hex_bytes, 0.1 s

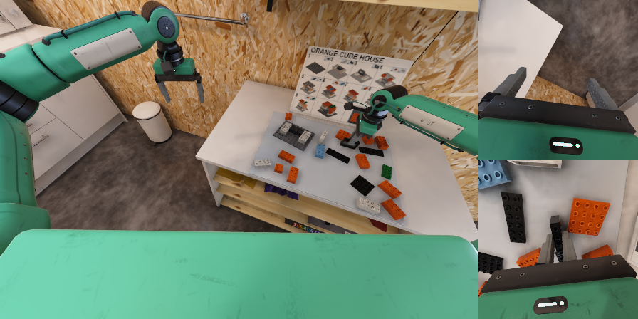R 492 528 464, 0 100 0, 39 0 92, 15. L -192 340 496, 0 100 0, -100 0 1, 110. Base. Camera 575, 0 82 57, 100 0 0

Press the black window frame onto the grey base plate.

800800800800800800FFF800800800800800800000800800800
